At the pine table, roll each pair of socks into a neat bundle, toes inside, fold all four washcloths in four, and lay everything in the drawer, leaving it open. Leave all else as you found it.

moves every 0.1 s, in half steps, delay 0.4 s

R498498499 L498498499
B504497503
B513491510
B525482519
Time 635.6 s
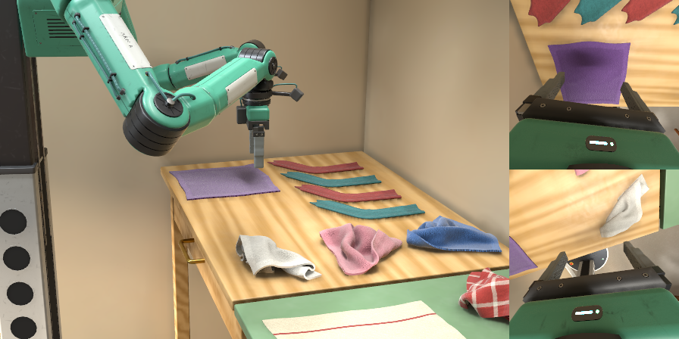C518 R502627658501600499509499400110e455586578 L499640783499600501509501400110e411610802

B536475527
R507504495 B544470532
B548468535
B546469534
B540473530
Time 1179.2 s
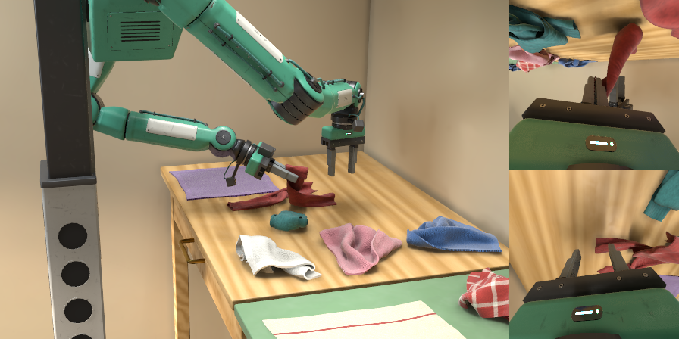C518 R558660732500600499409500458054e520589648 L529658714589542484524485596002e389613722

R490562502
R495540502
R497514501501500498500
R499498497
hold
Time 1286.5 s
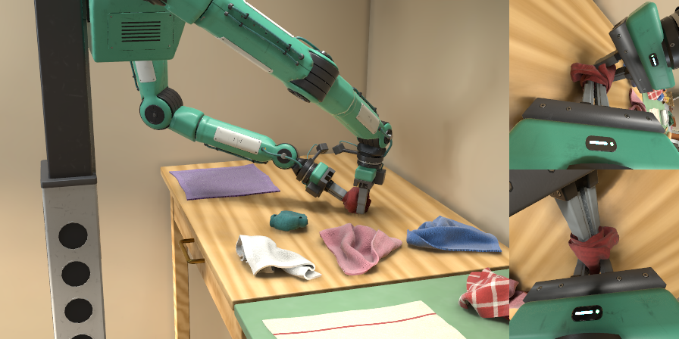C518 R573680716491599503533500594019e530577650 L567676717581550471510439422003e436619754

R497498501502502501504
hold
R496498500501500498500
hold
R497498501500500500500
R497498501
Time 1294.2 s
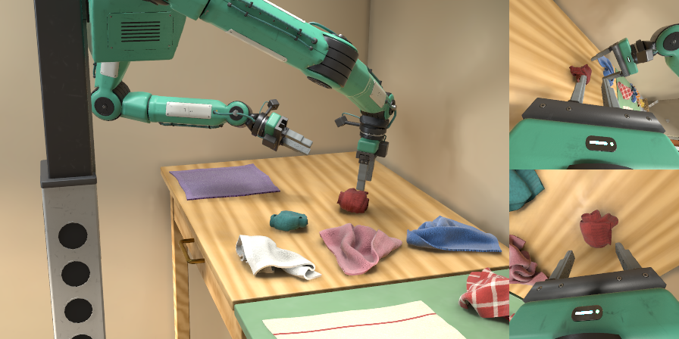C518 R574661716490599504534500594081e539568639 L539644737589538473509429430030e399615767

L503486495440476498500
L503486499430472499500
L503486506432472500500
L501488514432470500500
L500492518430470499500
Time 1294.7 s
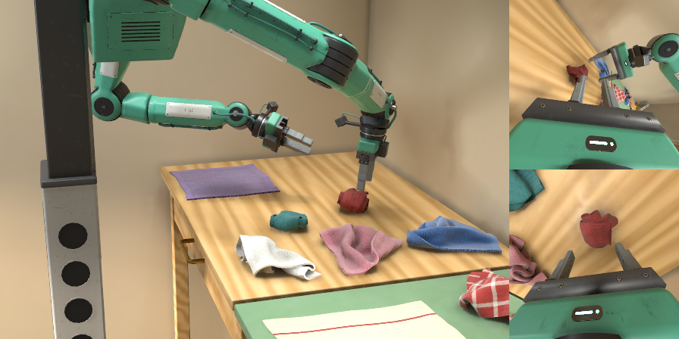C518 R574661716490599504534500594081e539568639 L540643737591533473512419442030e398615766

L499494522431470497500
L498496526433470498500
L495500527432470500500
L495502527432472500500
L493502526430474499500
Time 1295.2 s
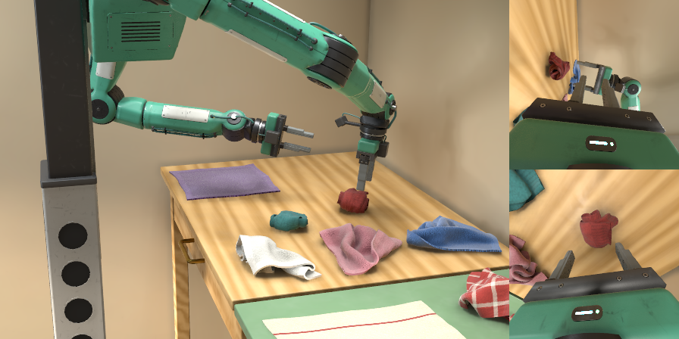C518 R574661716490599504534500594081e539568639 L541640741598516485518403514030e395616758

L493502526430474499500
L494504524428476498500
L494504520429478496500
L495500518429482496500
L497498514432486496500
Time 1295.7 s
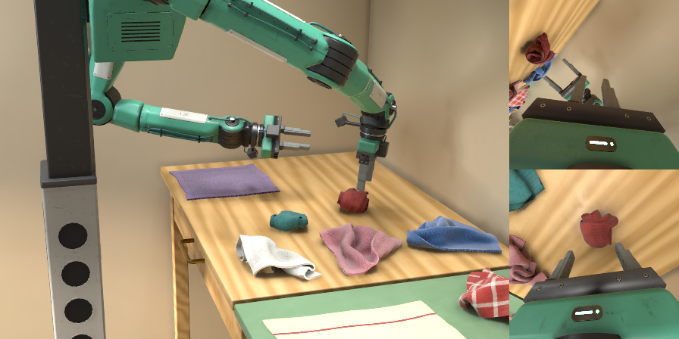C518 R574661716490599504534500594081e539568639 L539641749599511502506432573030e393616754

L498498508457492495500
hold
hold
L497498496502500501500
hold
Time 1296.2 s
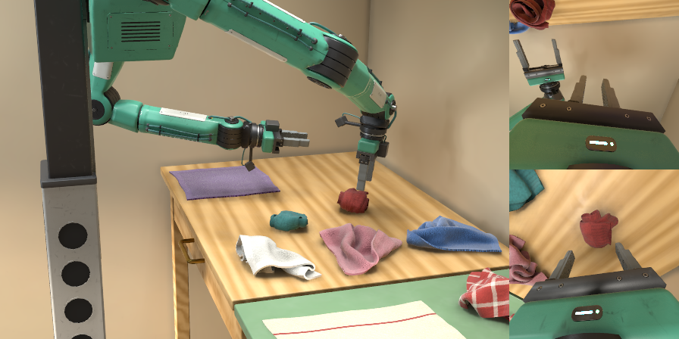C518 R574661716490599504534500594081e539568639 L539642753599511511491485598030e393616756

L498498499500500500500
hold
hold
L494490511472496494500
L491482522442492490500
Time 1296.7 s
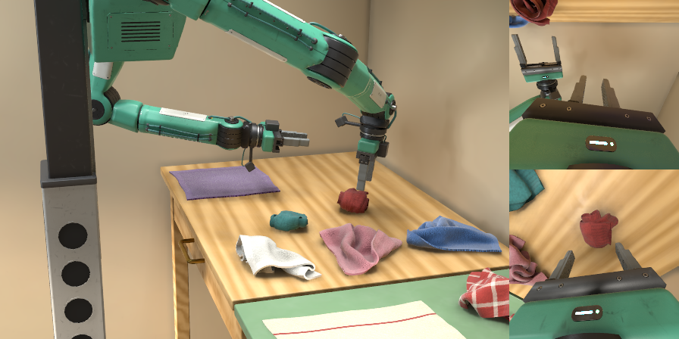C518 R574661716490599504534500594081e539568639 L539642753599512511491485598030e393616755

L489480526430492488500
L489484521431494486500
L490486519431494486500
L490488515430492488500
L489488512429492489500
